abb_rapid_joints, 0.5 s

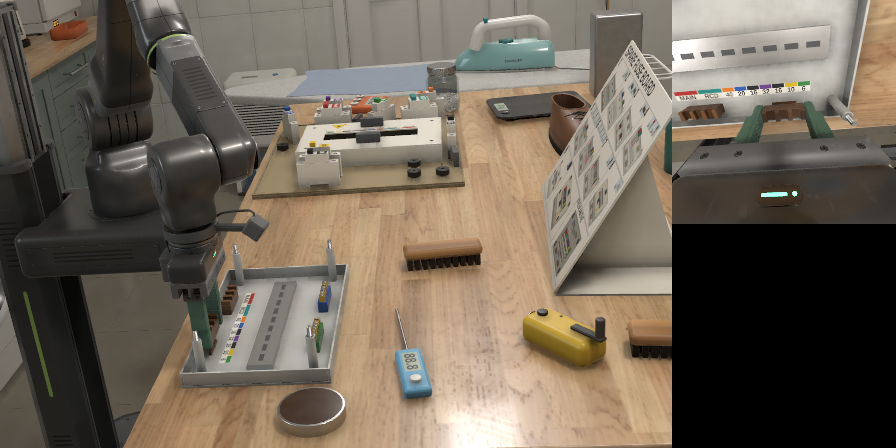R joints 56 53 70 0 57 -57, 334 -527 897, 0 0 -100, 0 -100 0, 53. Torso joints 481. Base. Camera 652 -1546 1460, -12 92 -38, 99 9 -10
MoveAbsJ [56.3,53.1,69.9,0.3,56.9,-56.6], vmax, fine, tool0;
g_MoveTo 53.4;
Set_torso [480.7];
Set_base [0.0,0.0,0.0];

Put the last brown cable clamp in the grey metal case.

MoveAbsJ [56.2,54.9,70.1,0.3,54.8,-56.5], vmax, fine, tool0;
g_MoveTo 43.4;
Set_base [-0.1,-0.2,0.0];
